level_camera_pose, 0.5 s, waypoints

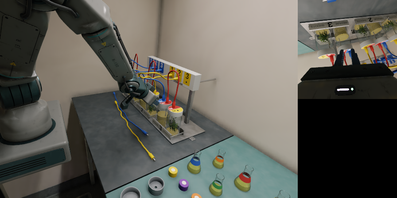R 45 330 669, 48 63 62, -66 -21 72, 21. Base. Camera 495, 3 43 90, 100 -6 0
R511583417548563562434479572021 B500500500

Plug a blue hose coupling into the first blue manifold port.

R505591412542579543483460590021
